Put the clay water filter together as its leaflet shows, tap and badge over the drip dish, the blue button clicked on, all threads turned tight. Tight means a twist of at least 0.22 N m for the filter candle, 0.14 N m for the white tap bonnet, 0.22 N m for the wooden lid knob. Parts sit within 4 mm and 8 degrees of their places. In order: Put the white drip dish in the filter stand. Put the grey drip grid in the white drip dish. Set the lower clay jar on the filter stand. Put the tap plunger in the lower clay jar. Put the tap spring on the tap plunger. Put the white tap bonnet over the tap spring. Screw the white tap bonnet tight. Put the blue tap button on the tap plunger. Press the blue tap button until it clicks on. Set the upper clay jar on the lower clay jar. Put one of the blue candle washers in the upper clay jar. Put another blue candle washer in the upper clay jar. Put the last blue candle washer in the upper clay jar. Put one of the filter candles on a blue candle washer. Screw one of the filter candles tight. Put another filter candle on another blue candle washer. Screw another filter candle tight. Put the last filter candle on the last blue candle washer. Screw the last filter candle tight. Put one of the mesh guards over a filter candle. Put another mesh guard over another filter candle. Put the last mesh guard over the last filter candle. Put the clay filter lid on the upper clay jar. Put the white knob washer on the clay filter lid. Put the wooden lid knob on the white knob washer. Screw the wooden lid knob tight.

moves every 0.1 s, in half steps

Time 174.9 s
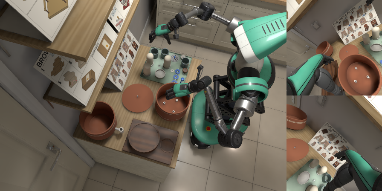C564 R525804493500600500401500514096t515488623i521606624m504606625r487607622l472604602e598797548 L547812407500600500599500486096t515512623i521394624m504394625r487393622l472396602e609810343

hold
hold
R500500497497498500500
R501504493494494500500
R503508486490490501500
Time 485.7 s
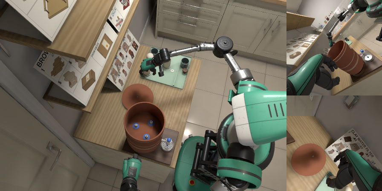C564 R505833455506600507400505504039t515510624i515583626m507544574r490541566l479539559e610781465 L487788306489595529475525407024t515473624i523433625m506434625r490460566l478460559e544798247

R497562591493488504500
R497562591493488504500
R497560591494488506500e493526499
R499556583496490504500e489522494
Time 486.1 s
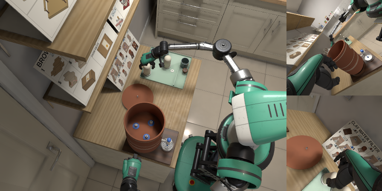C564 R504845474502600502400502496039t515510624i515583626m507544574r490541566l479539559e610787465 L487788306489595529475525407024t515473624i523433625m506434625r490460566l478460559e544798247

R499548572499492504500
R499538555499494504500
R500530540497494503500
R500514523
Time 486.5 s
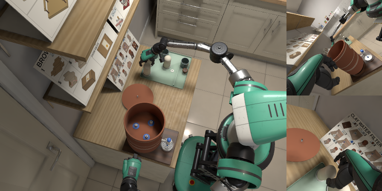C564 R503853484500600500400500491039t515510624i515583626m507544574r490541566l479539559e607792464 L487788306489595529475525407024t515473624i523433625m506434625r490460566l478460559e544798247

hold
hold
hold
hold
R503514503
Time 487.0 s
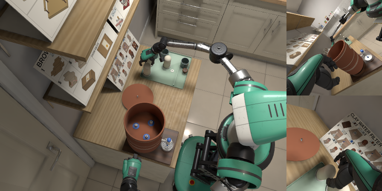C564 R503853485500600500400500491039t515510624i515583626m507544574r490541566l479539559e606793463 L487788306489595529475525407024t515473624i523433625m506434625r490460566l478460559e544798247

R504526504
R503528503
R501518501t500503500i500498500
R501510501t500505500i500495500
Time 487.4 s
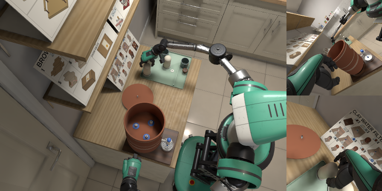C564 R504858485500600500400500491037t515511624i515582626m507544574r490541566l479539559e606795463 L487788306489595529475525407024t515473624i523433625m506434625r490460566l478460559e544798247

R500504500
Rt500504500i500495500
Rt500504500i500495500
Rt500499500i500494500
Rt500499500i500499500
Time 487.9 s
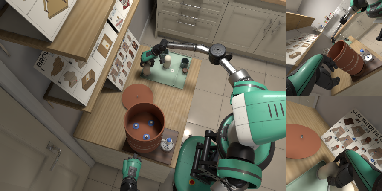C564 R504859485500600500400500491031t515514624i515576626m507544574r490541566l479539559e605795463 L487788306489595529475525407024t515473624i523433625m506434625r490460566l478460559e544798247

Rt500509499i501491498m500500499r500500499l500500499
Rt501519497i502484496m500500497r500500497l500500497
Rt502524495i503477494
R501496499m500500497r500500497l501500497
R500488497t502524495i503477494m500500497r500500497l501501498
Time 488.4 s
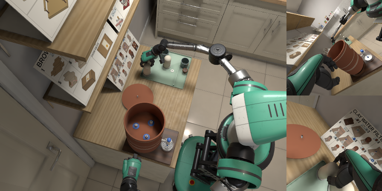C564 R504859485500600500400500491028t515516624i515574625m507544571r490540563l479539557e606795463 L487788306489595529475525407024t515473624i523433625m506434625r490460566l478460559e544798247

R494464486500494500500m500500497l501501498
R486438469500486500500m500500497r500500497l500500498
R476420448500482500500
R469418432500482500500m500500497r500500497l500500498e483466494
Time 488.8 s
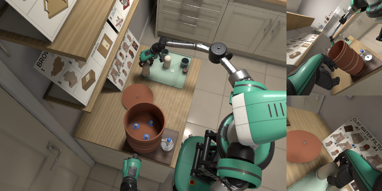C564 R502851481500600500401500485028t515516624i515574625m507544567r491540560l479540554e605792463 L487788306489595529475525407024t515473624i523433625m506434625r490460566l478460559e544798247

R465418425500484500500
R463422421500486500500m500500497r499501498l500501498
R463424421500484500500
R463424421500482500500
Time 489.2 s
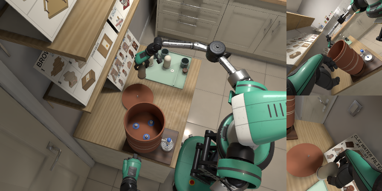C564 R494833464500600500404500472028t515516624i515574625m507544564r490541557l479540552e600786461 L487788306489595529475525407024t515473624i523433625m506434625r490460566l478460559e543798247

R465422422500482500500m500501499r500501499l500501499
R466424421500480500500e459468470
R466424418499480501500e452466466
R467424419500480500500r500501499e455466460
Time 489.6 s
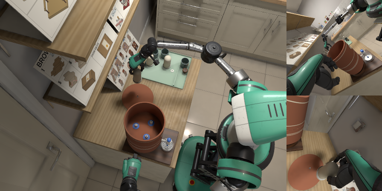C564 R487818448500600501409500459028t515516624i515574625m507545563r490542556l478541551e591780455 L487788306489595529475525407024t515473624i523433625m506434625r490460566l478460559e544798247

R472422418500480500500e455470458
R479426417500480500500e459466459
R483424415497480500500
R489424415500480500500
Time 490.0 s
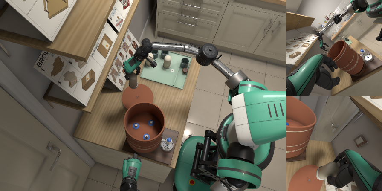C564 R482802431500600500415500447028t515516624i515574625m507545563r490542556l478541551e583773446 L487788306489595529475525407024t515473624i523433625m506434625r490460566l478460559e544798247

R494424412500480500500
R500424412500480500500
R506426412500482500500
R508428412500482500500
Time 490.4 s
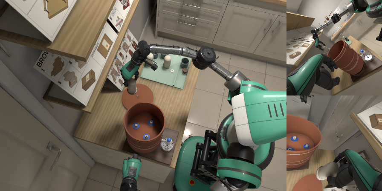C564 R482788413500600500424501435028t515516624i515574625m507545563r490542556l478541551e577766437 L487788306489595529475525407024t515473624i523433625m506434625r490460566l478460559e544798247

R510426411499480501500
R511428409500480500500
R511428409500480500500e484458431
R513430411500480500500
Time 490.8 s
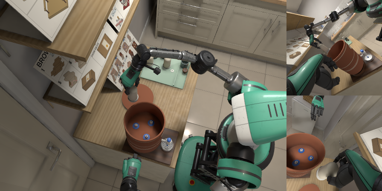C564 R484773394500600500433500425028t515516624i515574625m507545563r490542556l478541551e573759425 L487788306489595529475525407024t515473624i523433625m506434625r490460566l478460559e544798247

R513434411500480500500
R513442411500478500500
R513474411500478500500
R513510411500478500500
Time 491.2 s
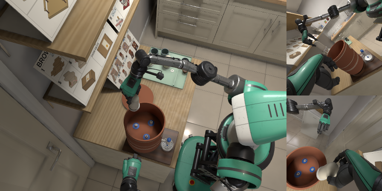C564 R487763376500600501446500416028t515516624i515574625m507545563r490542556l478541551e570753405 L487788305489595529475525407024t515473624i523433625m506434625r490460566l478460559e544798247

R508554435499486499500
R506586463e497542576
R503606489499490499500
R504612499500476500500
